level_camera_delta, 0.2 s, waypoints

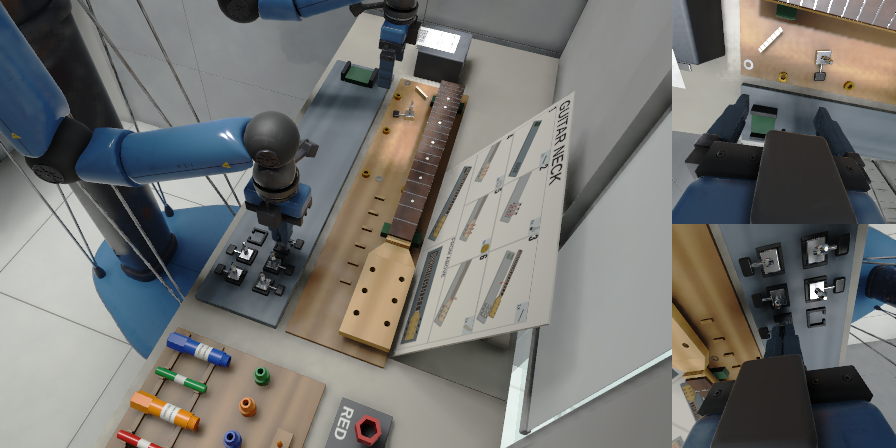R -70 680 456, 0 100 0, -94 0 34, 6. L 145 654 884, 0 100 0, -33 0 -94, 94. Base. Camera 742, 3 82 57, 100 -3 0

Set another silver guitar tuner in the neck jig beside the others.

R500504500497501498494 L500500500 B500500500
